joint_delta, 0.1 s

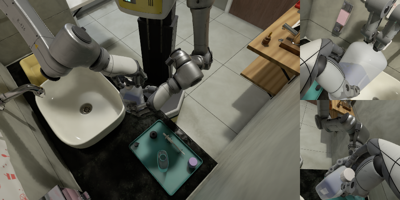R joints 106 28 -105 77 -24 56 99, 536 133 368, 0 -2 -100, -53 85 -1, 35, tips 14 25 134, 26 76 135, 7 77 135, -11 44 71. L joints 3 14 -2 135 47 -71 53, 535 138 263, 8 -88 -46, -100 -9 0, 51, tips 13 -17 134, 24 -84 135, 6 -84 135, -11 -84 131. Torso joints 770. Base. Camera 844 350 856, -47 -22 -85, -36 93 -4

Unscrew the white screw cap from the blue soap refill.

R555554435634493267723501t500499500i500501500m500501499r500500500 L500501500501500500501485t503459488i499523495m500511498r500505500 B500500500
